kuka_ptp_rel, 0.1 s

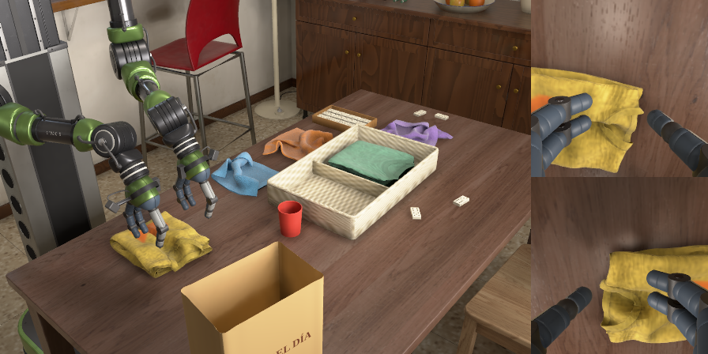R joints -23 -1 90 -19 -54 -150, 499 -73 112, 0 0 -100, -100 0 0, 52, tips 0 -35 145, 12 34 147, -12 34 147. L joints -23 -1 91 -18 -53 -151, 500 74 112, 0 0 -100, 100 0 0, 52, tips 0 35 145, 12 -34 147, -12 -34 146. Torso joints 757. Base. Camera 1406 -639 864, -59 63 -51, 74 67 -4

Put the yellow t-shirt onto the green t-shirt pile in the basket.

R: PTP_REL {A1 -0.09, A2 0.00, A3 -0.43, A4 -0.16, A5 0.37, A6 0.27}
R: GRIP(52.3)
L: PTP_REL {A1 -0.03, A2 0.21, A3 -0.69, A4 0.26, A5 0.59, A6 -0.40}
L: GRIP(52.4)
